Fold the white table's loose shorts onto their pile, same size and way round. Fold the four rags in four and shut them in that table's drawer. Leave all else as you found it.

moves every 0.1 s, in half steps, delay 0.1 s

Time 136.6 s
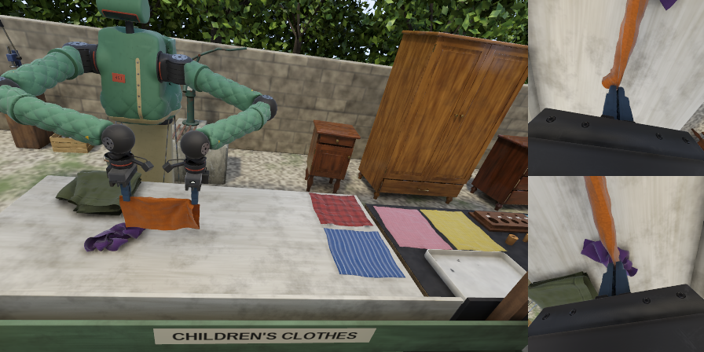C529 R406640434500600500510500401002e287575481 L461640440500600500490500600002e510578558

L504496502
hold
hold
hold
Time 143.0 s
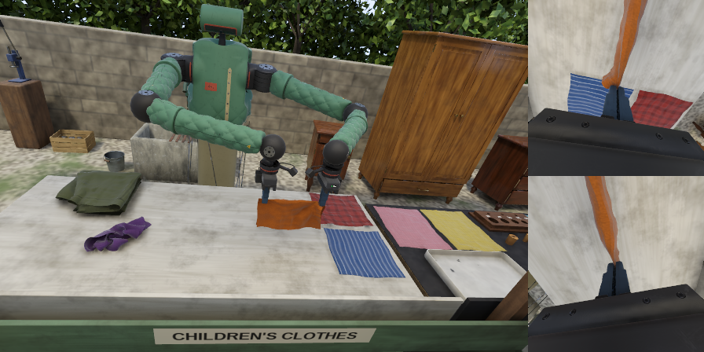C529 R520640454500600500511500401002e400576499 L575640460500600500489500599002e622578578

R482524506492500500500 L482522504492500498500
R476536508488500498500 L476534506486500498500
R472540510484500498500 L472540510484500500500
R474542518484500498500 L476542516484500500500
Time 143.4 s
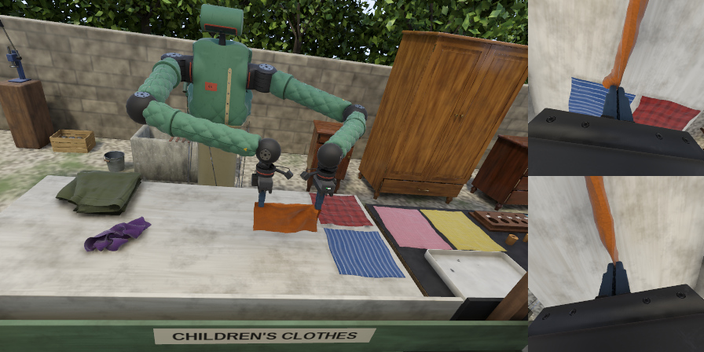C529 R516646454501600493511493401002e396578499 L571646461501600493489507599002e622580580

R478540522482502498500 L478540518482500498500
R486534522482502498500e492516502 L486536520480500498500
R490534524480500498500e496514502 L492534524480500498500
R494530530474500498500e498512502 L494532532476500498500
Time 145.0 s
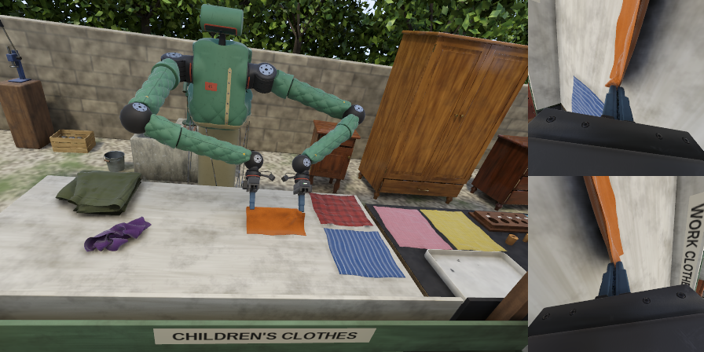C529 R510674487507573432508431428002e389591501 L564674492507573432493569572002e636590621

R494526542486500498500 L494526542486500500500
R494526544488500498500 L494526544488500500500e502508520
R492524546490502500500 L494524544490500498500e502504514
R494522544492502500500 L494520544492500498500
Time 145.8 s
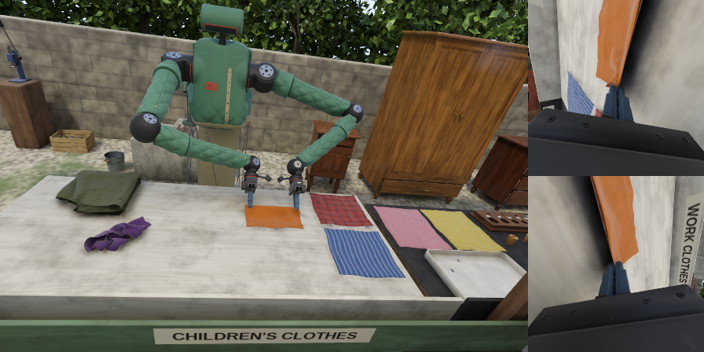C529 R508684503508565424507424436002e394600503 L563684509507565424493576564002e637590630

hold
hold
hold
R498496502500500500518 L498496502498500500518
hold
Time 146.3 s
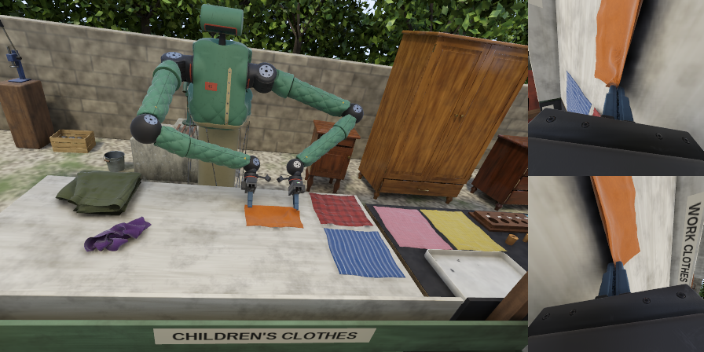C529 R508685504508564424507424436002e395601504 L563685509507565424493576564002e637591631

hold
hold
hold
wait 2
R496480524 L496486516500500500503
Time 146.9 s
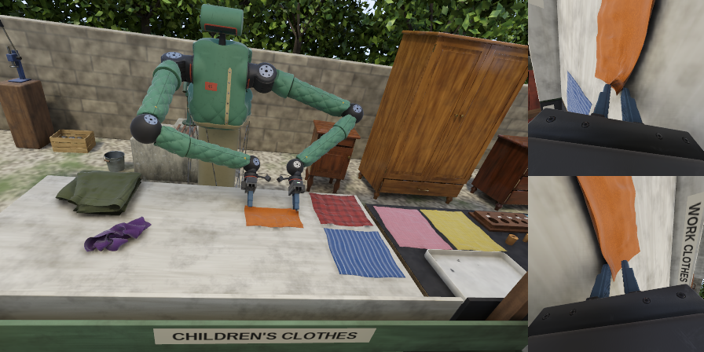C529 R508685504508564424507424436020e395601504 L563685509507564424493577564020e637591631

R494464544500500498506 L496476532500500500504
R490452540508500500500 L496468538
R484446522518500500504e478474492 L494464536502500500500
R468444498524502500500 L494464520508498500500
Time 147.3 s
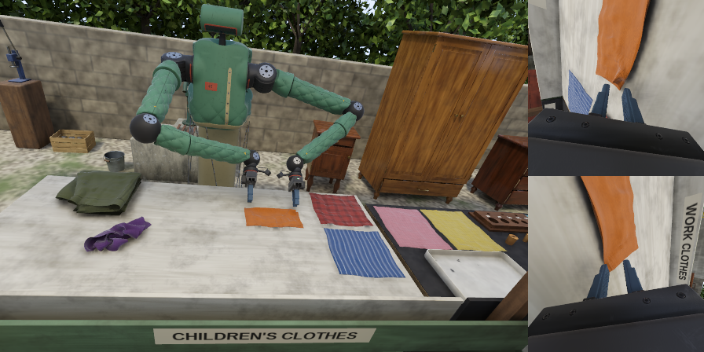C529 R506677511508568427507426433030e392597502 L562680516507564424493577564024e639586636

R450446484530504502504 L492464504514496502505
R436448476534502502500 L486464494518496504500
R430452474534502500500 L484464492520496504500
R430456473530504500500e410468501 L482464490520496506500
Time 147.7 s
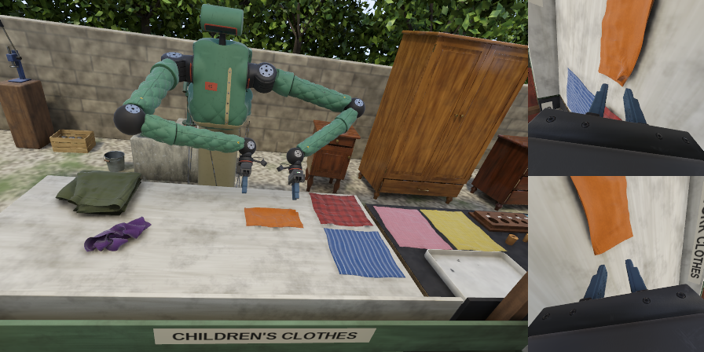C529 R495666507506583444506444418034e372590501 L560673516508572431490569572029e639583634

R434462476524504502504e424468503 L480466490518498506504
R434464471518504502500e428474507 L476470490518498504500
R430462465516504500500e424474511 L474470488520496504500
R428466463514504500500e424474513 L472472486520496504500
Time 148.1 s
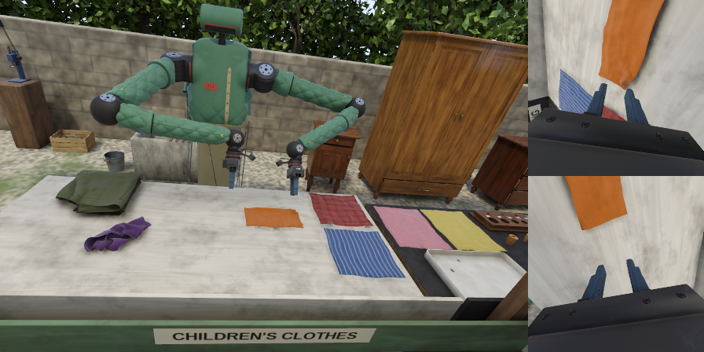C529 R481658501504591459504458409038e354583503 L556666514506582443486558580033e638583628

R424464459514504500503e422474517 L470474486520496504503
R420466457514504500500e428472519 L472478488516496504500
R420468457514504500500e432476521 L472478486512496502500
R422470455514504502500 L472480486512496502500
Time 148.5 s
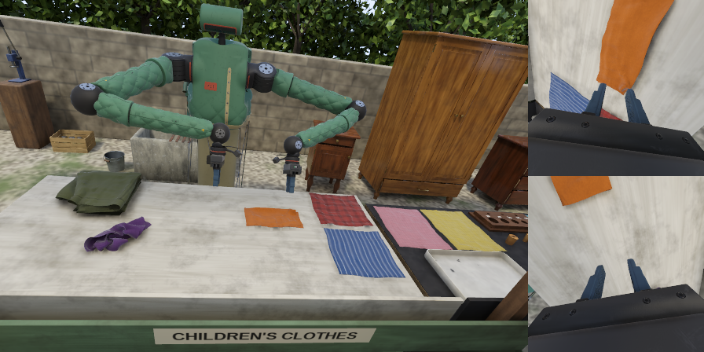C529 R465651491503595469501469405041e336576507 L550662510505589454481546587036e636585619

R418468451514504502504 L468480484510498502503
R418470451514504500500 L466482484510498502500
R416474451514504500500 L464480482510496502500
R414476449514504500500e450482526 L462480480510496502500
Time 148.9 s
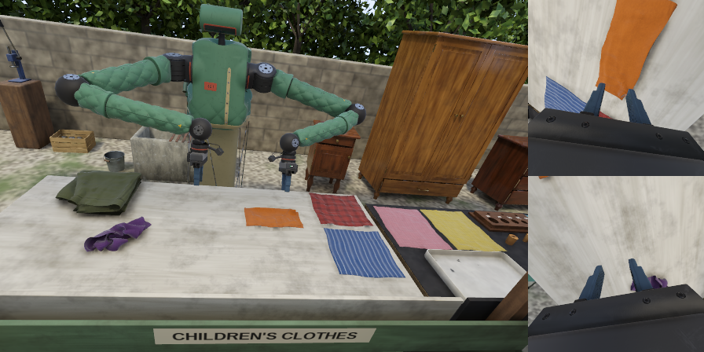C529 R447645481501598479499479402045e321573514 L544658506504592462479538590039e633588609

R414478449514504500503 L460482480510496500500
R414480447514504500500 L458480480510496502500
R418484449514504500500 L458482480510496502503
R416486449514504502500 L456484478510496502500
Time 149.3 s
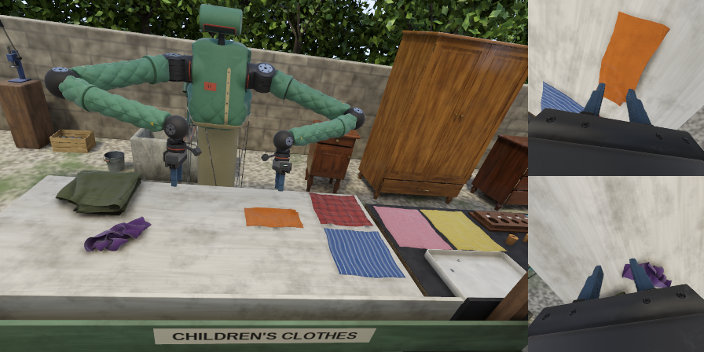C529 R432642470501599488496489401048e313570519 L536655502504595468476532592039e630591601

R418490451514504502500e478494514 L452484476510496502504e465510428
R420494453510504500500e480494514 L452484474510496502500
R420496453506502500503 L448484474510496502500
R418500455 L448484474510496500500
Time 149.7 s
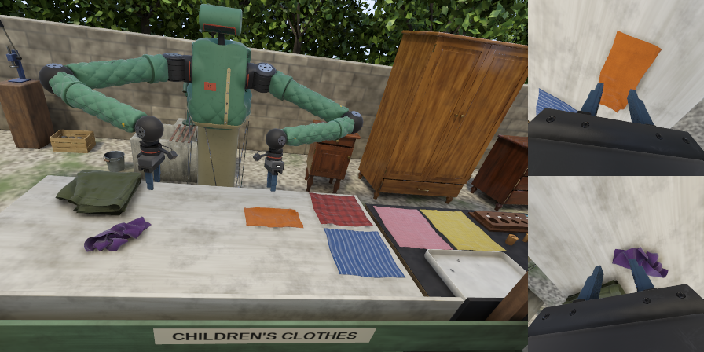C529 R414640459500600498493498400048e305568524 L526652496503597476473524593044e624592588

R420502453 L446484474510498500500
R422504453500502500500 L446486472510496502500
R422506453e490502508 L444488472510496502503
R422510455e494502506 L444490472510496502500e449512434
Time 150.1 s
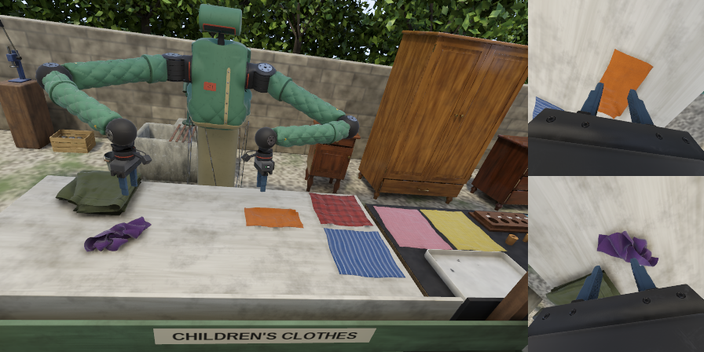C529 R395641447501600500493500400051e298568529 L514649489503599485469515594044e613596571

R422510453e498506502 L442490470510496502504
R422514453 L440488466508496502500
R422518453 L438494468510498502500
R422518451 L436492466510496502500
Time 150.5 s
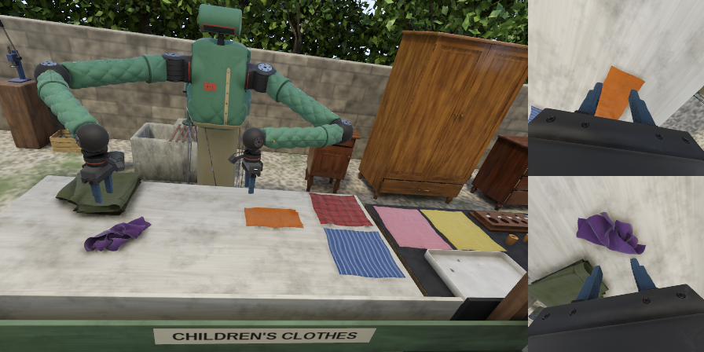C529 R380644438500600500492500400051e295569532 L502648483502600491467509594048e605597560

R426518453 L438494468510496502500
R440516464e516510486 L448496474508498502500
R458512474 L464496482504498502503
R480502488 L484496492
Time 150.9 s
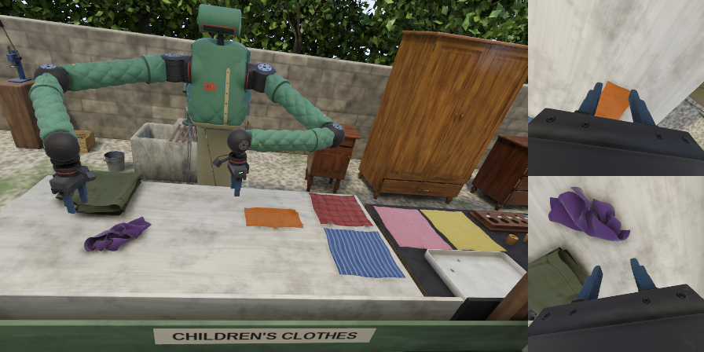C529 R363649427501600500492501400051e294571533 L488647475501600500465501594048e591599548

hold
hold
hold
hold
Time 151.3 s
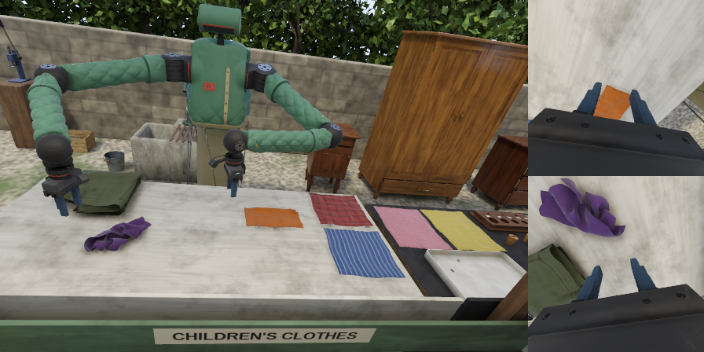C529 R361650426500600500492500400051e294571533 L487647474500600499464501593051e590599547

hold
hold
hold
R506494502 L504498502
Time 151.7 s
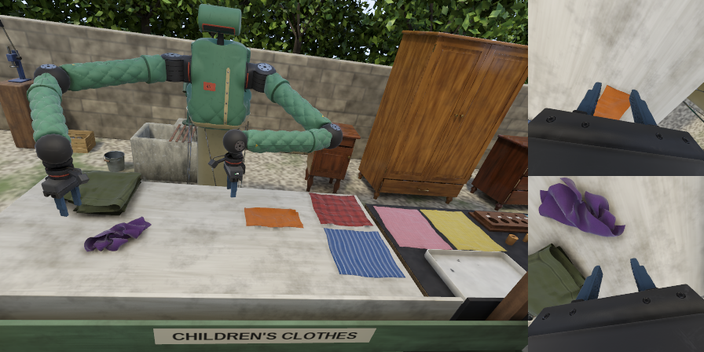C529 R361650426500600500492500400051e294571533 L487647474500600499464501593051e590599547

R508494502 L506498502
hold
hold
hold
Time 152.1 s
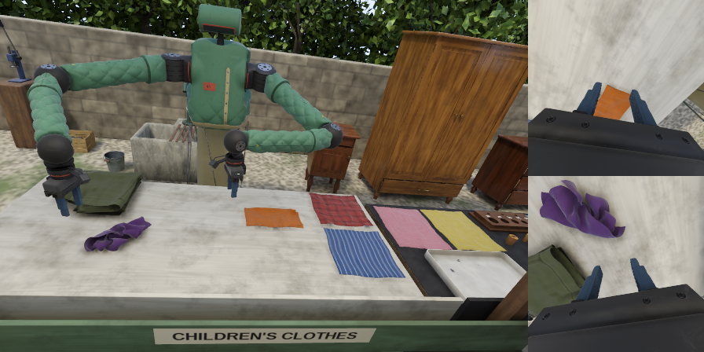C529 R362650426500600500492500400051e295571532 L487647474500600499464501593051e591599548

R504496498500500500497 L478498492500498500497
R508498496500500500495 L452498482500494500495e448504460
R510502492500502500500 L430500471500490500500e430506449
R510504490 L418500463500488500500e416508443
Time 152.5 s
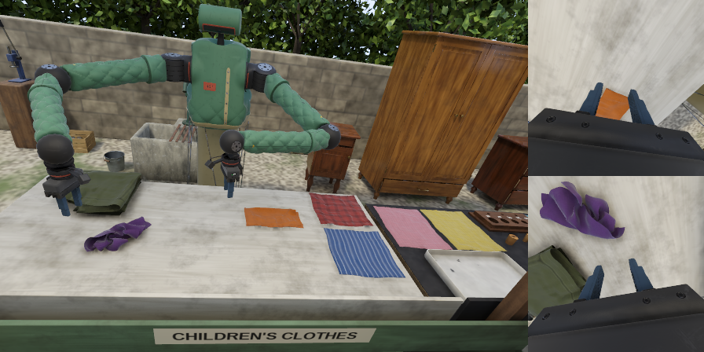C529 R363650425500600500492500400046e296571531 L480647471500600500461500592046e583600541

R512506490500502500500 L412504463500488500500
R514508490500502500495 L412506465500488500495
R516508492498502500500 L414508467498490502500
R514510494498502502500 L418508467498490502500
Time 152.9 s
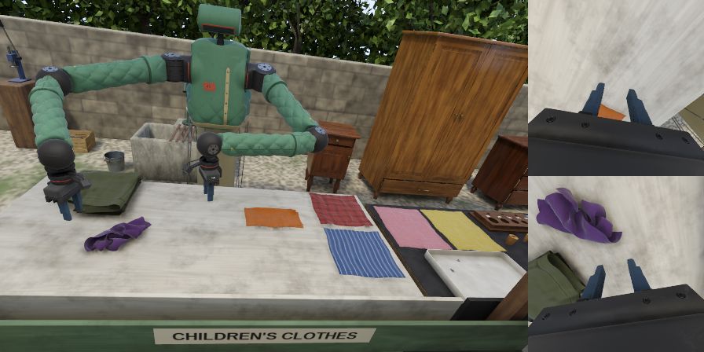C529 R365653422501600500491500400041e299573529 L461649462500600500453500588041e565602531

R512514494500504502500 L418510469500488500500
R512516494500504500495 L418512469500488500495
R512518494 L418514469498488500500e406506469
R512520494 L418516471498488500500e404504471
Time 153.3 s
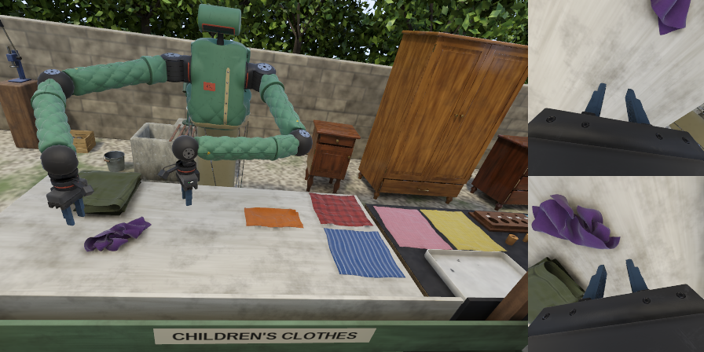C529 R367656420500600500488500401036e302574527 L445652456500600501447499585036e551604525

R512520496500502500500 L422518473498490500500e404506475
R512522496500504500497 L422522473498492500500e402510481
R512528496 L422528473498492502500e396512483
R512534498498502500500 L424536475500492502497
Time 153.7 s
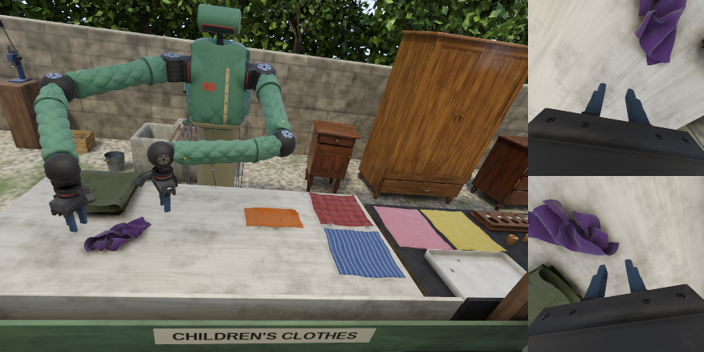C529 R369662418500600500486500401033e305578525 L425658448501600500439500580036e527605519

R510540500 L424546477500494500500
R508542498500504500497 L428548479498494500500
R510536498 L440540484
R510524502e530520484 L460528488498496500500
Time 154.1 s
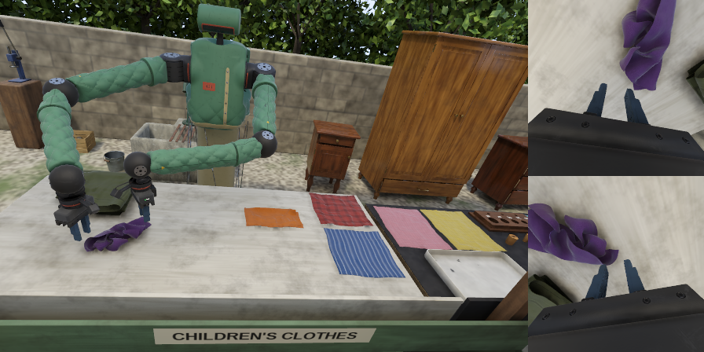C529 R371672417501600500484500401030e309583523 L408668443500600501435500576033e509608519

R506508502e526510484 L480514496
R502498502
hold
hold
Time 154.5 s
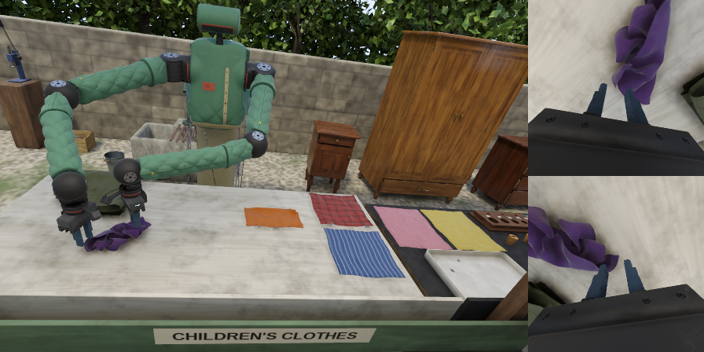C529 R372675417500600500484500401030e309582523 L404671441501600500435500576033e505608519

hold
hold
R500496502 L500496502
R500496502
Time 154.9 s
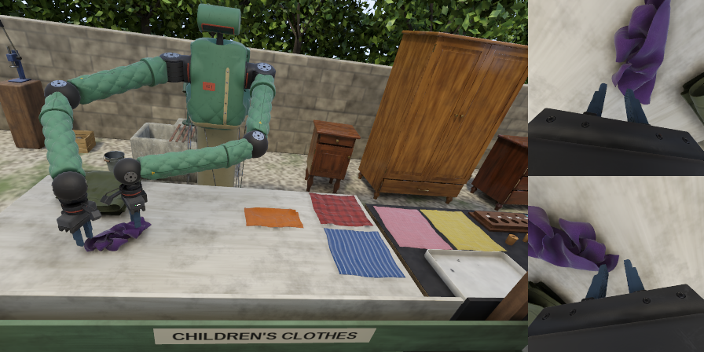C529 R372675417501600500484500401030e309582523 L404671441500600500435500576033e505609519

hold
L502496502
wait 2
R500496504500510502500 L502500502
R500496504500518502500 L500506502
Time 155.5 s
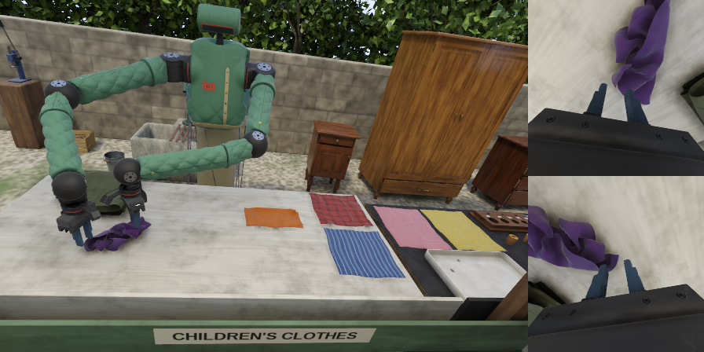C529 R372675417500600500483500401030e309582523 L404671441500600500435500576033e505609519

R502500504500526500500 L500510502
R502502504500532500497 L500514502
R500504506500534500500 L500514502
R500506504498534500500 L500514502500500502497
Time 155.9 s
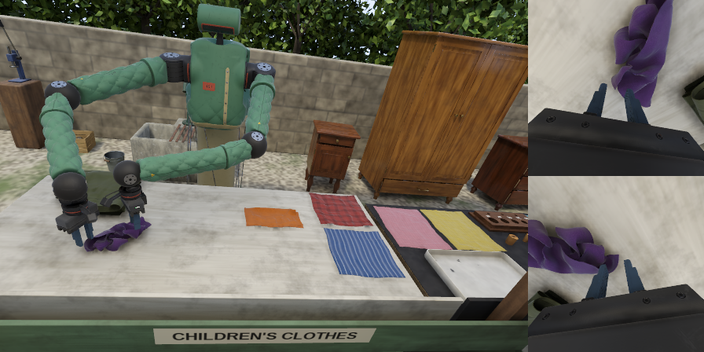C529 R372676417500600500463500407027e309583523 L404674441501600500435500576033e504610520

R502508504498532500500 L502514502
R502510504500530500500e524514486 L502516502
R502514504500522500500 L502516502
R502518502500510500500 L502516502
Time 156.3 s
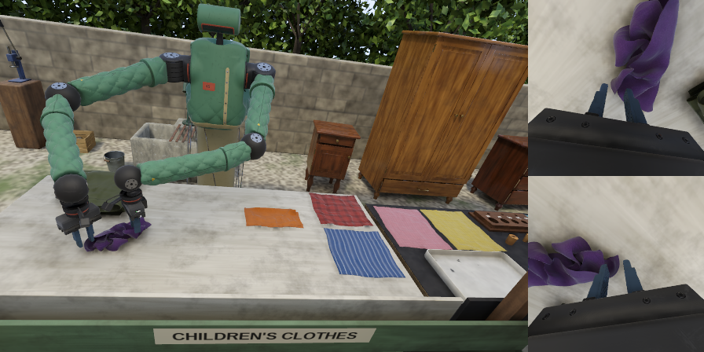C529 R371679418500600500443500418027e309584523 L404678441500600500435500576030e503612520

R502526502 L502516504
R502530502 L500516504e472502502
R502526504 L500512502
R502516504 L502506502
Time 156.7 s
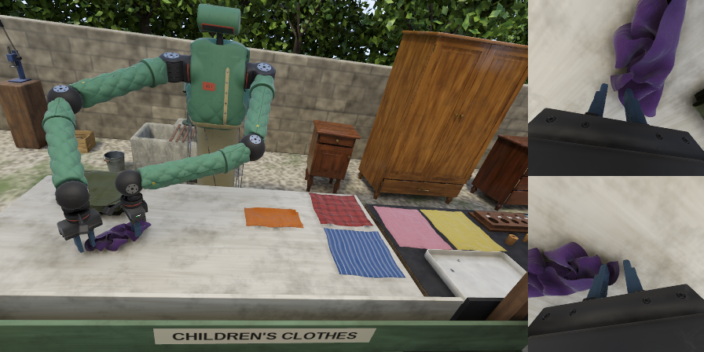C529 R371685418500600500441500419027e311588523 L404683441500600500435500576030e502613521

R502508504 L502502504
hold
hold
hold
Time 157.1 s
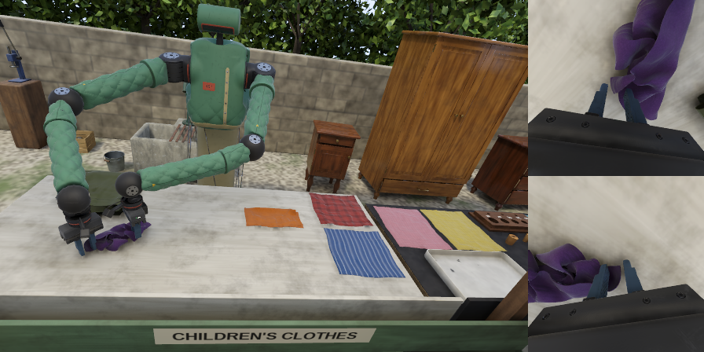C529 R372687418500600500441500419027e311589523 L404684441500600500435500576030e502613521

hold
hold
hold
R504494502
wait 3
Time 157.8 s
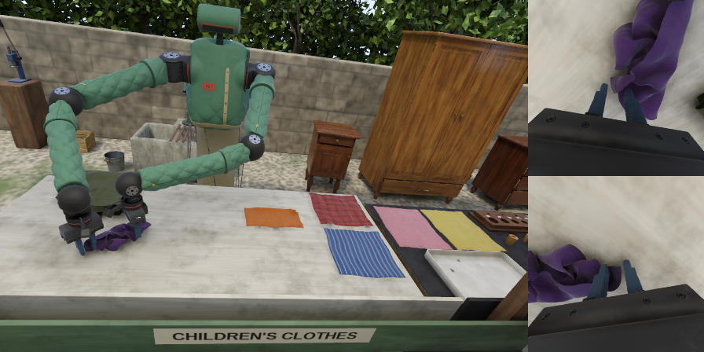C529 R372687418500600500441500419027e311589523 L404684441500600500435500576030e502613521

R500496502500500500491 L502496502500500500490
R498498502500500500483 L502496502500500500480
R498498504
R498498504500500502495 L500498504500500500490
R500496504500500502495
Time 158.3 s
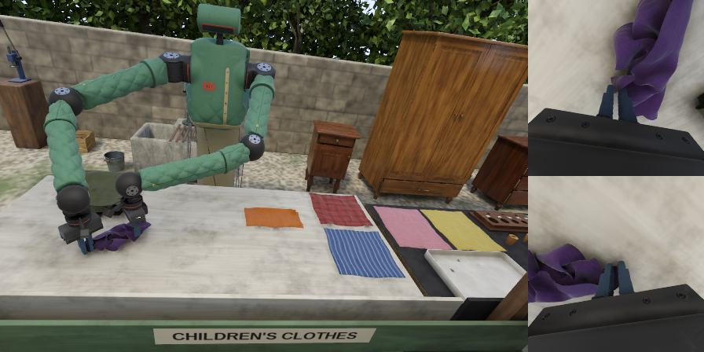C529 R371688418500600500441500419002e311589523 L404684441500600500435500576002e502613521

R500496502
hold
hold
L502496502
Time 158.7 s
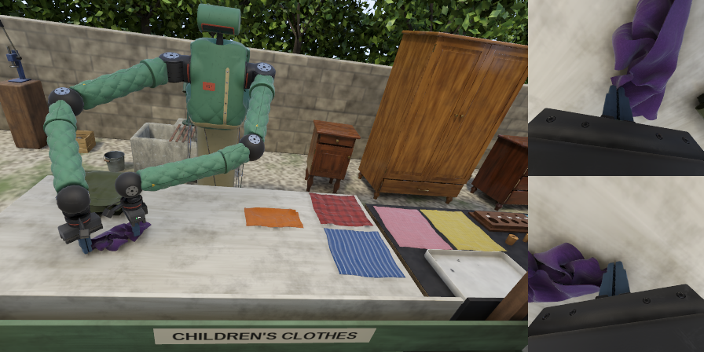C529 R371688418500600500441500419002e311589523 L403684441500600500435500576002e502613521

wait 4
L502496504
hold
hold
R500488504500508500500 L502488504
R496478504500518500500 L504478504
R494468502500526500500 L506468504498502500500
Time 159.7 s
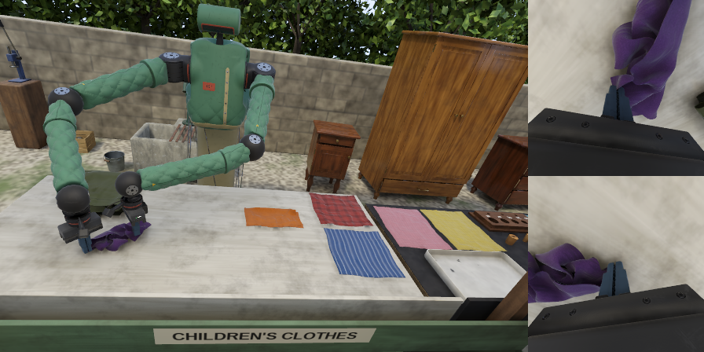C529 R370686418500600500436500423002e310588523 L404682441500600500435500576002e503613521

R494462502500532500500 L506466504498504500500
R494460504500532500500e508492492 L508464504500504500500
R496460504500532500500e510490490 L510464504
R498460504500534500500 L512462504500502500500
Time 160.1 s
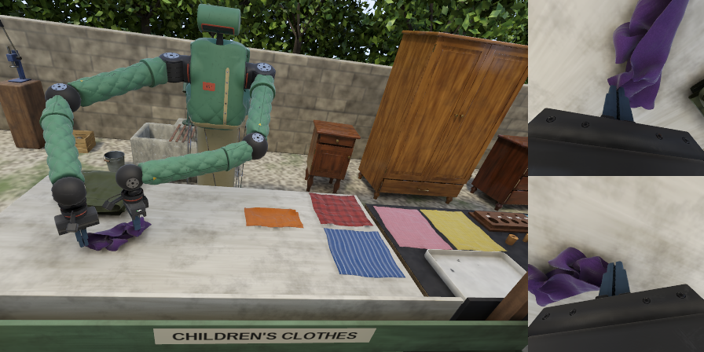C529 R369678418500600500419500441002e308584524 L405675442500600500436500577002e506610520

R500462504500532500500 L512462504500504500500
R500460504500532500500 L512464504
R500458504500532500500 L512462504500504500500
R500458506500534500500 L514462504500506500500
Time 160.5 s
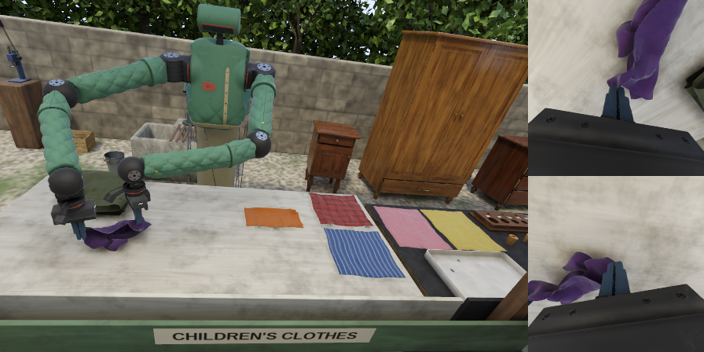C529 R369672419500600500409500459002e306582525 L407669442500600500438500578002e509608519

R502458506500534500500 L516462502500508500500
R506458508500532500500e512490490 L518462502500510500500e498478492
R510458508500532502500 L518460502500510500500
R510456508500532502500 L524460500500508500500
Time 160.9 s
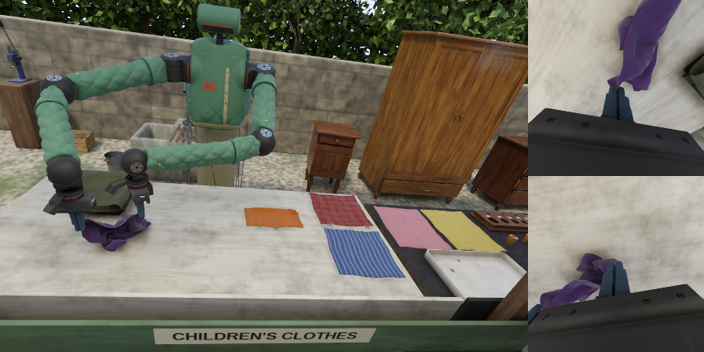C529 R369662420500600500401500487002e304577526 L411660442500600500444500583002e514603517

R512458510500532500500 L524460500500508500500
R514456510500532500500 L526458500500510500500
R514456510500532500500 L528460500500510500500
R516456510500532500500 L530462498500510500500
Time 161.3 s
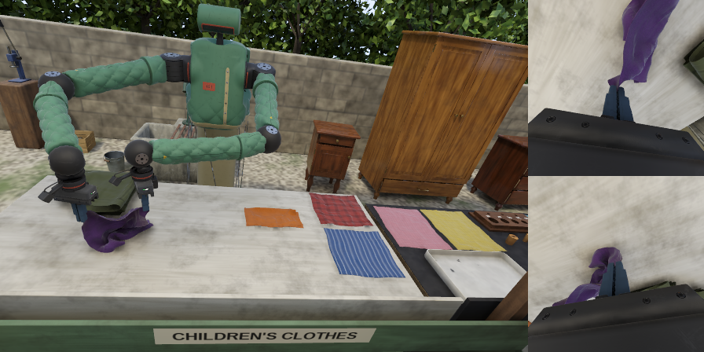C529 R372654421500600500401500511002e303575526 L416652441500600500450500586002e519600517

R518454510500534500500e516490486 L530460498500510500500
R518456510500534500500e516488486 L532460498500510500500
R520458512500532500500 L536460498500510500500
R522458512500532500500 L536460500500508500500
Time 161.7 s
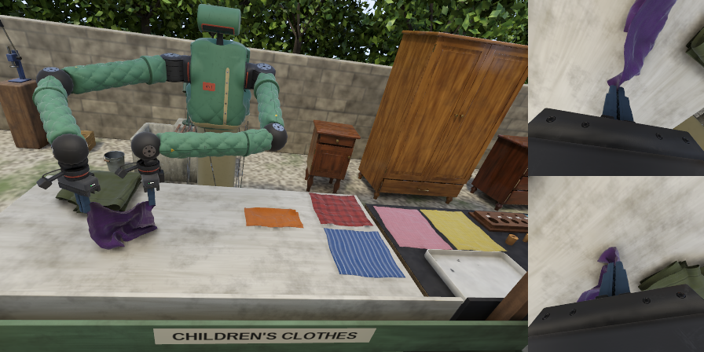C529 R376645423500600500407500536002e302571526 L423644440500600500456500590002e525596516

R522460510500532500500 L536462500500508500500
R524460508500534500500 L536462498500510500500
R524460510500532500500 L536464498500510500500e512480498
R526462510500530500500 L540464500500510500500
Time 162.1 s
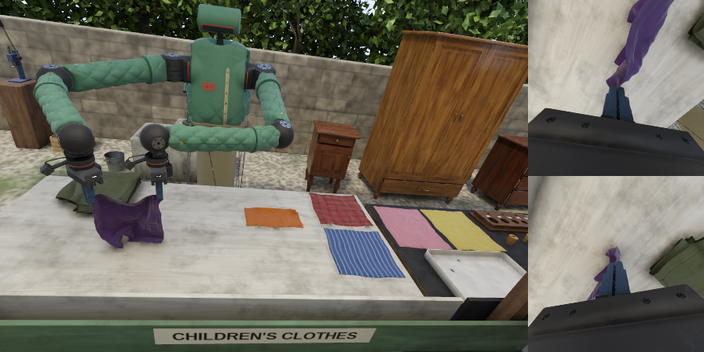C529 R380637425500600500418500557002e303568526 L430637440500600500462500593002e532592517

R528464508500530500500 L542464500500510500500
R532464510500528500500e526494480 L544466500500508500500
R534464510500526500500e530490476 L546466500500508500500
R542464510500526500500 L548466502500510500500
